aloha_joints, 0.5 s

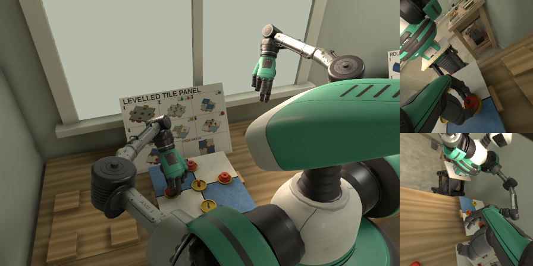R joints 127 39 -130 46 -29 115 58, 512 -343 276, 1 0 -100, -63 78 -1, 42, tips 15 18 124, 23 75 125, 6 75 125, -10 40 66, -22 39 59. L joints 100 21 -105 71 123 -104 -136, 460 100 80, 1 -1 -100, 100 -8 1, 22, tips 15 -26 124, 24 -62 125, 6 -63 124, -10 -43 56, -22 -42 51. Torso joints 253. Base. Camera -136 375 798, 67 -44 -60, -55 -84 0
[1.744, 0.374, -1.834, 1.240, 2.147, -1.815, -2.368, 0.23, 0.015, -0.026, 0.124, 0.024, -0.062, 0.125, 0.006, -0.063, 0.124, -0.010, -0.043, 0.056, -0.022, -0.042, 0.051, 2.224, 0.675, -2.275, 0.802, -0.504, 2.000, 1.017, 0.44, 0.015, 0.018, 0.124, 0.023, 0.075, 0.125, 0.006, 0.075, 0.125, -0.010, 0.040, 0.066, -0.022, 0.039, 0.059, 0.253, 0.000, 0.000, 0.000]

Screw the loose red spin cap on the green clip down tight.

[1.765, 0.328, -1.871, 1.235, 2.099, -1.868, -2.508, 0.07, 0.020, -0.053, 0.115, 0.021, -0.047, 0.120, 0.006, -0.051, 0.120, -0.010, -0.043, 0.056, -0.022, -0.042, 0.051, 2.225, 0.673, -2.274, 0.800, -0.503, 2.001, 1.019, 0.43, 0.015, 0.018, 0.124, 0.023, 0.075, 0.125, 0.006, 0.076, 0.125, -0.010, 0.040, 0.066, -0.021, 0.039, 0.059, 0.252, 0.000, 0.000, 0.000]
